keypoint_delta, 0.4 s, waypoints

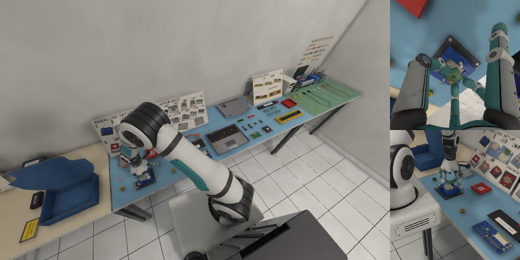R -332 844 331, 0 100 0, 22 0 -98, 31, tips 0 -24 133, 99 -32 141, 14 20 133, -13 18 133, -100 -33 140. Base. Camera 916, 0 77 64, 100 0 0

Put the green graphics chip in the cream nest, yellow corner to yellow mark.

R489518490493499483506500518t500505497i501500500m497496497r501496498l499500500 B500500500
